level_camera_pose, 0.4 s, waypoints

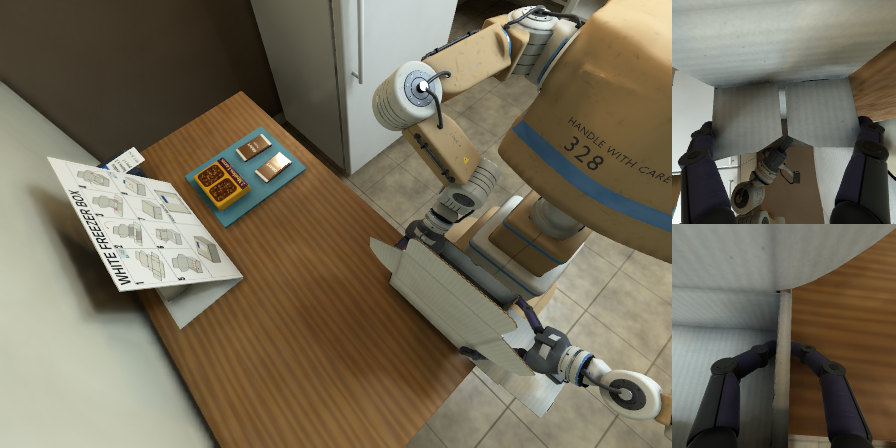R 97 730 234, -49 75 -45, -69 -1 73, 5, tips 0 -13 144, 0 8 146. L 273 702 110, -55 62 56, -74 -5 -67, 126, tips 0 87 139, 0 -85 141. Base. Camera 1574, -7 89 45, 100 8 0
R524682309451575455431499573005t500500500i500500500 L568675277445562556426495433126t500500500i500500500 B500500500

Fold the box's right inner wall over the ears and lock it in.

R524685308448572454432498574011t500497500i500503500 L568676278445562556426495433126t500487506i500519508
